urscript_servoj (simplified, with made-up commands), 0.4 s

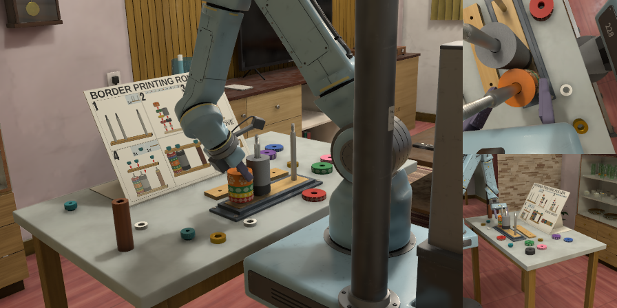R joints -13 28 10 136 -63 57 -31, 368 16 94, -9 -57 -82, -99 16 0, 70. Torso joints 498. Base. Camera -436 779 489, 71 -64 -30, -68 -73 -5
servoj([-0.2197, 0.4855, 0.1766, 2.3779, -1.1065, 0.9885, -0.5339])
rq_move(8)
set_torso([0.498])
set_base([0.000, 0.000, 0.0000])

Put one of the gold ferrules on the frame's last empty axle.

servoj([-0.2812, 0.5561, 0.2589, 2.2575, -0.9657, 1.1188, -0.4834])
set_base([0.000, 0.000, 0.0001])
